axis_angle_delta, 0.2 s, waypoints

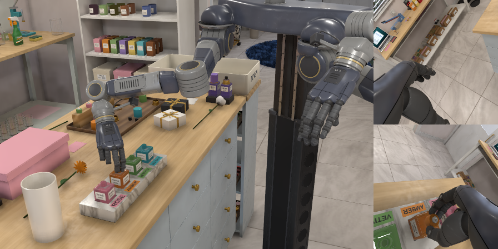R 554 -158 104, 0 2 -100, 34 94 2, 19, tips 15 30 124, 24 64 125, 6 64 125, -10 40 66, -21 39 59. L 356 401 349, 0 0 -100, -100 0 0, 96, tips 15 12 123, 21 -106 124, 4 -106 125, -13 -107 122, -28 -104 102. Base. Camera 1103 858 737, -58 -71 -40, -77 64 -3

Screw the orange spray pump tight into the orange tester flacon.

right position: 0.0 0.0 0.0; gripper: 0.2; thumb: 0.2 2.0 -0.6; index: -0.1 -1.0 -0.3; middle: 0.0 -0.9 -0.4; ring: 0.0 0.0 -0.3; little: 0.1 0.0 -0.3
left position: 0.0 0.0 0.0; rotation: 0.59 -0.63 -0.51 0.1
